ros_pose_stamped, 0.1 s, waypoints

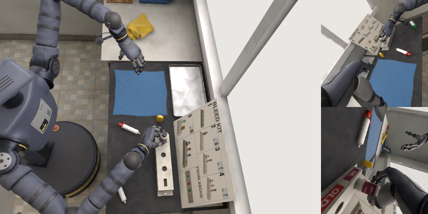R 654 22 919, 82 34 -46, -38 92 0, 30, tips 15 22 124, 24 67 125, 6 67 125, -10 43 56, -22 42 51. L 441 311 1025, 0 0 -100, -85 52 0, 96, tips 15 12 123, 21 -106 124, 4 -106 125, -13 -107 122, -28 -104 102. Base. Camera 578 -375 1995, 4 45 -89, 99 13 11
right_pose: {position: {x: 0.6536, y: 0.0225, z: 0.9187}, orientation: {x: -0.166, y: 0.837, z: 0.102, w: 0.512}}
right_gripper: {position: 0.0298}
right_thumb: {thumb_x: 0.0155, thumb_y: 0.0223, thumb_z: 0.1243}
right_index: {index_x: 0.0241, index_y: 0.0673, index_z: 0.1254}
right_middle: {middle_x: 0.0063, middle_y: 0.0668, middle_z: 0.1253}
right_ring: {ring_x: -0.0102, ring_y: 0.0434, ring_z: 0.0556}
right_little: {little_x: -0.0221, little_y: 0.0420, little_z: 0.0509}
left_pose: {position: {x: 0.4414, y: 0.3109, z: 1.0255}, orientation: {x: -0.488, y: 0.873, z: 0.001, w: 0.002}}
left_gripper: {position: 0.0960}
left_thumb: {thumb_x: 0.0151, thumb_y: 0.0120, thumb_z: 0.1231}
left_index: {index_x: 0.0211, index_y: -0.1057, index_z: 0.1242}
left_middle: {middle_x: 0.0040, middle_y: -0.1062, middle_z: 0.1253}
left_ring: {ring_x: -0.0125, ring_y: -0.1069, ring_z: 0.1215}
left_little: {little_x: -0.0281, little_y: -0.1044, little_z: 0.1022}
base: {forward: 0.0000, left: 0.0000, turn_left: 0.000}

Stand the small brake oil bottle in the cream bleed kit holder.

right_pose: {position: {x: 0.6532, y: 0.0226, z: 0.9126}, orientation: {x: -0.169, y: 0.838, z: 0.099, w: 0.510}}
right_gripper: {position: 0.0152}
right_thumb: {thumb_x: 0.0171, thumb_y: 0.0425, thumb_z: 0.1188}
right_index: {index_x: 0.0228, index_y: 0.0560, index_z: 0.1225}
right_middle: {middle_x: 0.0063, middle_y: 0.0567, middle_z: 0.1221}
right_ring: {ring_x: -0.0103, ring_y: 0.0437, ring_z: 0.0554}
right_little: {little_x: -0.0217, little_y: 0.0420, little_z: 0.0509}
left_pose: {position: {x: 0.4417, y: 0.3106, z: 1.0247}, orientation: {x: -0.488, y: 0.873, z: 0.000, w: -0.006}}
